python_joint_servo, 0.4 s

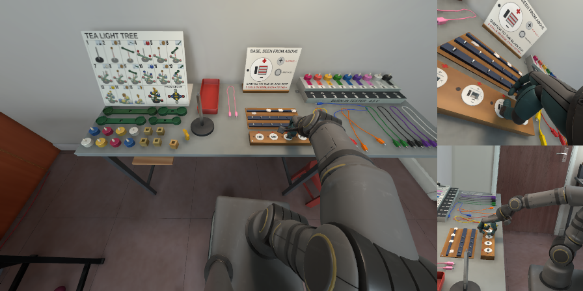R joints 19 -23 1 136 11 25 -12, 402 -77 29, 10 1 -99, 97 -23 10, 4, tips 15 27 90, 16 51 91, 5 36 59. Torso joints 240. Base. Camera 10 165 478, 56 5 -83, 9 -100 0
arm.servo_j([0.326, -0.410, 0.022, 2.373, 0.192, 0.442, -0.201])
arm.gripper.move(0.004)
arm.move_thumb(0.015, 0.027, 0.090)
arm.move_index(0.016, 0.051, 0.091)
arm.move_middle(0.005, 0.036, 0.059)
torso.move(0.240)
base.move(0.000, 0.000, 0.000)

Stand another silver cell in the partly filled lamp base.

arm.servo_j([1.030, -0.470, 0.853, 2.286, -0.084, 0.531, 0.816])
arm.move_middle(0.005, 0.036, 0.061)
